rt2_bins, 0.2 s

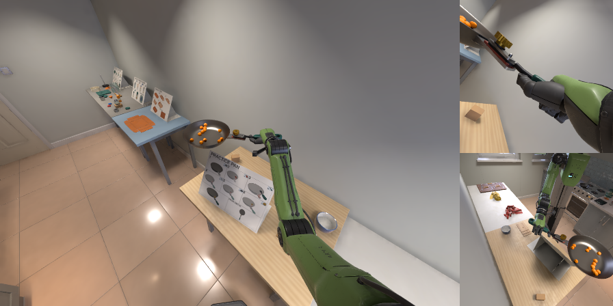R 742 -244 368, 49 -15 -86, 87 0 49, 0, tips 78 74 76, 18 39 64, 5 41 63, -10 36 57. Base. Head -6 41. Camera 139 -13 850, 75 -7 -66, -10 -100 0

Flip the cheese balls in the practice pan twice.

0 123 134 128 129 126 129 255 129 128 128 130 131 127 128 127 128 128 128 128 128 128 128 128 128
